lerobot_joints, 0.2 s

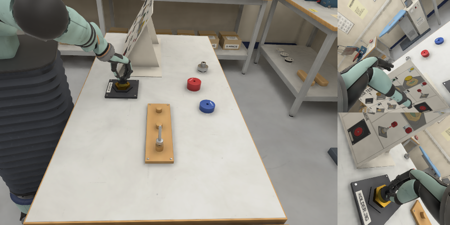R joints 74 74 -99 132 42 -63 107, 399 -208 56, 0 0 -100, 98 22 0, 7, tips 13 30 104, 20 51 105, 6 49 105. L joints 115 27 -75 92 110 -108 124, 460 -82 332, 0 0 -100, -100 0 0, 81, tips 13 10 103, 18 -89 104, 3 -90 105. Torso joints 303. Base. Camera 322 -979 525, 26 72 -64, 95 -29 5
{"right_j1.pos": 74.3, "right_j2.pos": 73.7, "right_j3.pos": -99.4, "right_j4.pos": 132.2, "right_j5.pos": 42.0, "right_j6.pos": -63.5, "right_j7.pos": 107.0, "right_grip.pos": 9, "right_thumb_x.pos": 12.8, "right_thumb_y.pos": 29.9, "right_thumb_z.pos": 104.0, "right_index_x.pos": 20.1, "right_index_y.pos": 50.5, "right_index_z.pos": 104.9, "right_middle_x.pos": 5.7, "right_middle_y.pos": 49.3, "right_middle_z.pos": 105.1, "left_j1.pos": 114.7, "left_j2.pos": 27.3, "left_j3.pos": -75.4, "left_j4.pos": 92.1, "left_j5.pos": 110.1, "left_j6.pos": -108.1, "left_j7.pos": 124.2, "left_grip.pos": 100, "left_thumb_x.pos": 12.7, "left_thumb_y.pos": 10.3, "left_thumb_z.pos": 103.3, "left_index_x.pos": 17.8, "left_index_y.pos": -89.0, "left_index_z.pos": 104.3, "left_middle_x.pos": 3.4, "left_middle_y.pos": -89.5, "left_middle_z.pos": 105.3, "t1.pos": 303.0, "forward.pos": 0.0, "left.pos": 0.0, "turn_left.pos": 0.0}

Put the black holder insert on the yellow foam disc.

{"right_j1.pos": 73.5, "right_j2.pos": 73.4, "right_j3.pos": -99.4, "right_j4.pos": 131.9, "right_j5.pos": 41.0, "right_j6.pos": -63.4, "right_j7.pos": 107.3, "right_grip.pos": 0, "right_thumb_x.pos": 12.9, "right_thumb_y.pos": 36.5, "right_thumb_z.pos": 102.2, "right_index_x.pos": 19.0, "right_index_y.pos": 47.9, "right_index_z.pos": 104.3, "right_middle_x.pos": 5.5, "right_middle_y.pos": 46.5, "right_middle_z.pos": 103.8, "left_j1.pos": 114.7, "left_j2.pos": 27.3, "left_j3.pos": -75.4, "left_j4.pos": 92.0, "left_j5.pos": 110.1, "left_j6.pos": -108.1, "left_j7.pos": 124.2, "left_grip.pos": 100, "left_thumb_x.pos": 12.7, "left_thumb_y.pos": 10.3, "left_thumb_z.pos": 103.3, "left_index_x.pos": 17.8, "left_index_y.pos": -89.0, "left_index_z.pos": 104.3, "left_middle_x.pos": 3.4, "left_middle_y.pos": -89.5, "left_middle_z.pos": 105.3, "t1.pos": 303.0, "forward.pos": 0.0, "left.pos": 0.0, "turn_left.pos": 0.0}
